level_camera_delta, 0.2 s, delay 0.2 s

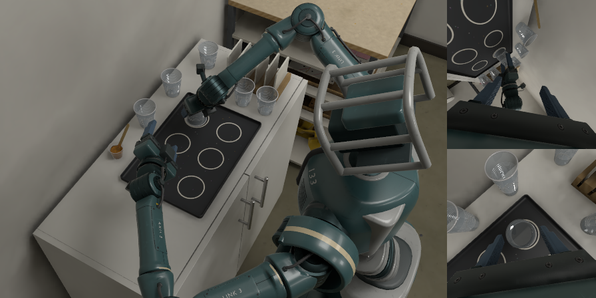R -48 1142 1008, -25 86 44, 85 -1 52, 76. L -127 1007 787, 8 31 95, -57 -77 30, 80. Base. Camera 2002, 2 80 60, 100 -3 0

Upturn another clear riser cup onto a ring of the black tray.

R500462500500500500500 B500500500
